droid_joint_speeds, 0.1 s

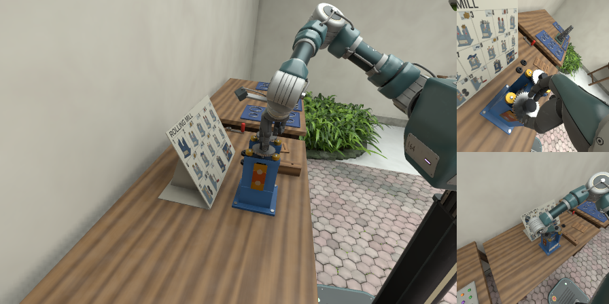R joints 119 17 -121 103 -77 100 -18, 481 -78 1015, 0 0 -100, 3 -100 0, 37, tips 15 21 124, 24 73 125, 6 73 125, -10 40 66, -22 39 60. Torso joints 683. Base. Camera 533 618 1362, 7 -87 -49, -99 -12 8

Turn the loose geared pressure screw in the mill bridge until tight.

[0.08, 0.46, 0.05, 0.79, -1.10, -0.52, -1.31, 0.62, 0.000, 0.000, 0.000, 0.000, 0.000, 0.000, 0.000, 0.000, 0.000, 0.000, 0.000, 0.000, 0.000, 0.000, 0.000, 0.005, 0.000, 0.000, 0.00]
